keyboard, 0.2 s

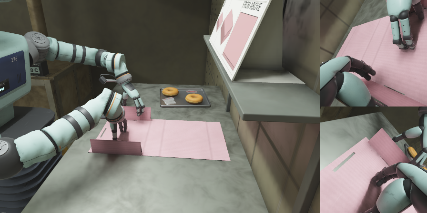R -148 464 726, 1 100 1, 16 -1 99, 68, tips 13 -1 105, 18 80 105, 3 80 105. L -117 432 869, -6 100 5, -81 -8 58, 68, tips 13 1 105, 18 -80 105, 3 -80 105. Base. Camera 1327, 0 43 90, 100 0 0

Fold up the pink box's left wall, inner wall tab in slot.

R> z4 L> x1
